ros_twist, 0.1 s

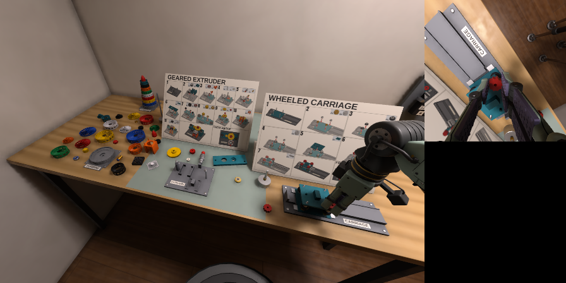R 561 -263 74, 0 0 -100, -80 60 0, 22. Base. Camera 238 20 521, 73 18 -65, 24 -97 0

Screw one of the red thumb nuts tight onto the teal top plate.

twist: {linear: {x: -0.004, y: -0.002, z: 0.009}, angular: {x: 0.01, y: -0.01, z: -0.34}}
gripper: {position: 0.017}
cmd_vel: {linear: {x: 0.000, y: 0.000}, angular: {z: 0.00}}
